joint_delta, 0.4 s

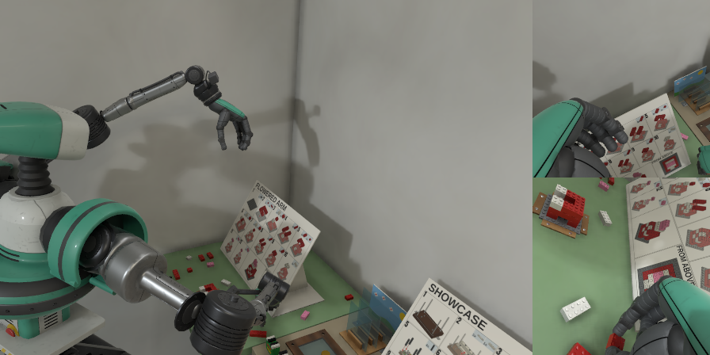R joints -35 81 15 109 97 -33 -34, 408 -367 35, 1 1 -100, 79 61 2, 3, tips 15 34 124, 16 59 125, 7 44 66, -10 40 58, -21 40 53. L joints 125 -12 -81 35 111 -79 26, 510 -197 499, -27 -22 -94, -82 57 11, 45, tips 15 -17 124, 21 -77 125, 4 -77 125, -13 -77 122, -28 -80 109. Torso joints 266. Base. Camera -427 -862 878, 79 47 -38, 52 -85 3

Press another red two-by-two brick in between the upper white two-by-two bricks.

R401393632596321446660497t502511497i502490497m500500497r499501498l500501499 L498502499503499502501501t500500500i500500500m500500500l500500500 T501 B500500500
